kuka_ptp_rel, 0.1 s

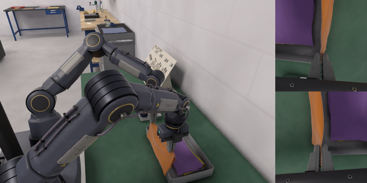R joints -12 47 4 80 -26 61 -62, 542 -97 1007, 0 0 -100, 100 3 0, 3. L joints 4 51 32 81 -47 70 -45, 537 90 1006, 0 0 -100, -100 -3 0, 2. Torso joints 594. Base. Camera 257 -574 1596, 25 82 -51, 96 -29 0

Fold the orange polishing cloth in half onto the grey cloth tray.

R: PTP_REL {A1 0.38, A2 1.59, A3 -0.06, A4 -2.02, A5 -0.02, A6 0.24, A7 -0.63}
R: GRIP(5.3)
L: PTP_REL {A1 -0.19, A2 1.52, A3 -0.45, A4 -1.98, A5 -0.29, A6 0.05, A7 -0.82}
L: GRIP(1.3)
